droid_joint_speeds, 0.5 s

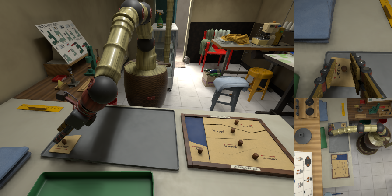R joints 23 32 45 43 129 -64 109, 649 -470 67, -20 -68 -71, -96 28 0, 36. Torso joints 114. Camera 1080 -239 470, -81 19 -55, 23 97 -1

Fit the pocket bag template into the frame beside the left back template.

[0.00, 0.05, 0.01, -0.01, -0.03, 0.02, 0.05, 0.73, 0.000]
